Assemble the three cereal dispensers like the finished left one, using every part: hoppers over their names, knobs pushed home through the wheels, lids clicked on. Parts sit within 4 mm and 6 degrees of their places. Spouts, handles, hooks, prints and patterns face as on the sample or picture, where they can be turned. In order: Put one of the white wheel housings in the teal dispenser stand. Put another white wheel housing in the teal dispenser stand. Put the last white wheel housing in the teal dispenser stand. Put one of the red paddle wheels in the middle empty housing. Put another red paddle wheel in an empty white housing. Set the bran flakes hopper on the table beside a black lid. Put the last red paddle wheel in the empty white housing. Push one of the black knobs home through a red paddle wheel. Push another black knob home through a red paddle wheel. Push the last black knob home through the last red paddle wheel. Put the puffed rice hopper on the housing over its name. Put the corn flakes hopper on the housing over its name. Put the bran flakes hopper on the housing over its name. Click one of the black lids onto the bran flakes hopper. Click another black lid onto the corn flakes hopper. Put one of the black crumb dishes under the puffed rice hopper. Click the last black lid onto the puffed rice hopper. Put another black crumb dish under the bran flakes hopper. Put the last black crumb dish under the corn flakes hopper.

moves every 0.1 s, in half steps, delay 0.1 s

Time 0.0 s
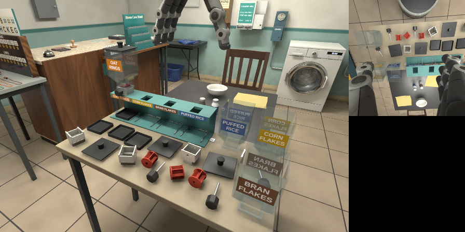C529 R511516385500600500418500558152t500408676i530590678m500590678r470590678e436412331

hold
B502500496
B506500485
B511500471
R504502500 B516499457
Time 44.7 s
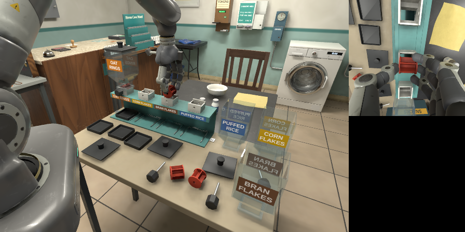C529 R495573452502600505548494588039t500471676i530521676m500533679r470521676e447465371

Rm500486497
hold
hold
R501490497499500498500
R501482497
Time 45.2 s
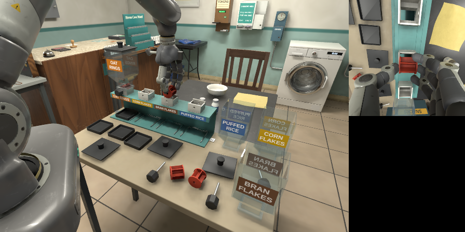C529 R495573452502600505548495588039t500471676i530521676m500533679r470521676e447465371

R499486498
hold
hold
hold
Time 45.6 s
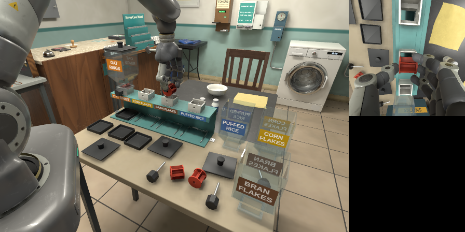C529 R495571452503600505548495588039t500471676i530521676m500533679r470521676e446464370

R500502500
R501508502
R501510502
R502510499
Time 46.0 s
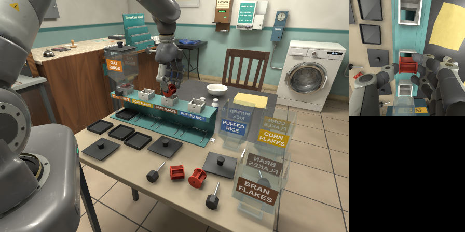C529 R495572452503600505548495588039t500471676i530521676m500533679r470521676e446464370

R501510497
R500510500
R500510500
R500510500500498500500
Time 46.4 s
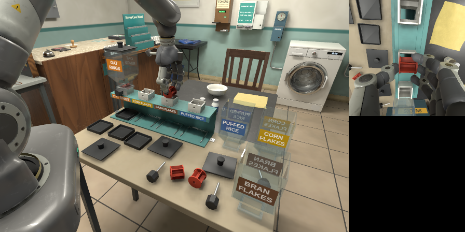C529 R495574452503600504548495588039t500471676i530521676m500533679r470521676e447465371

R499510498
R500510500500500500500
R500510500m500485496
R500510500
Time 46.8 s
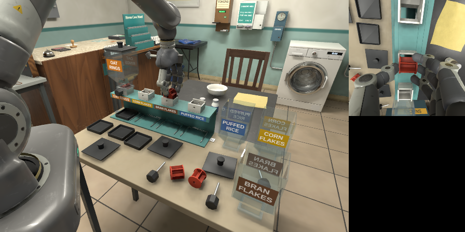C529 R495577452503600504547495588039t500471676i530521676m500533679r470521676e447466372

R499510498
R500510500
R500510500
R500510500
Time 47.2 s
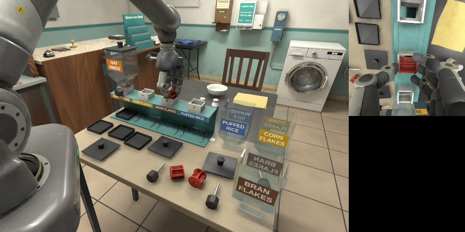C529 R495579452503600504547495588039t500471676i530521676m500533679r470521676e447467373

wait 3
R500500500t500504499m500492498
Rt500499500m500499500
Rt500498500i500502500m500502500r500502500
Rt500497500i500503500m500503500r500503500
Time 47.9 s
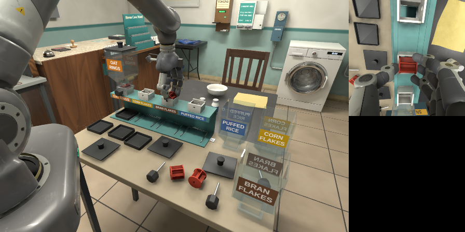C529 R495580452503600504547495588041t500469676i530521676m500533679r470521676e447467373

Rt500497500i500505500m500504500r500505500
Rt500493500i500511501m500507500r500511501
Rt500493499i500512501m500504499r500512501
Ri500510501m500500499
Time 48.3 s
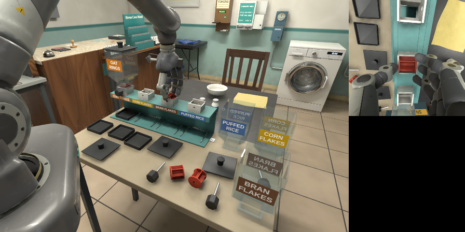C529 R495580452503600504547495588051t500465676i530528677m500539679r470529677e447467373

Rt500497500i500507501r500506501
Rt500499500m500498500
R498490496t500497500i500504500m500501500r500504500
R498470494i500503500r500503500
